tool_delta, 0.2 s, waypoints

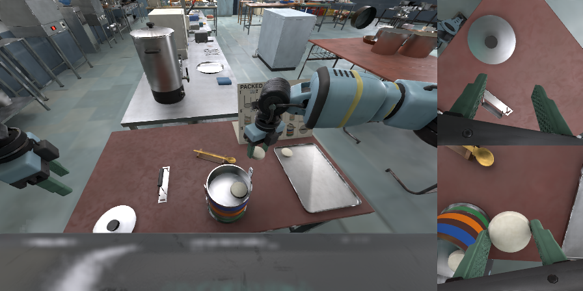R 136 395 321, 0 100 1, 90 -1 44, 53. L -399 340 179, 0 100 0, -64 0 77, 60. Base. Head 0 49. Camera 587, 0 75 66, 100 0 0

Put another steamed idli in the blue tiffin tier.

R501442485501500502498 L500500500 B500500500 E500500
